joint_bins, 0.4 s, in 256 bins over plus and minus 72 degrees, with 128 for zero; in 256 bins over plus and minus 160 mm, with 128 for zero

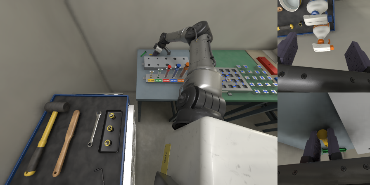R joints 13 96 -59 56 148 -45 -63, 284 -840 24, 36 0 -93, 1 100 0, 17. L joints -4 134 29 100 138 -99 27, 378 367 500, 0 0 -100, 0 100 0, 94. Torso joints 333. Base. Head -71 60. Camera 182 -63 606, 16 -48 -86, -95 -32 0

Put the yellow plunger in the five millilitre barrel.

118 142 138 148 109 122 154 29 128 128 128 128 128 128 128 255 128 128 128 128 128 128
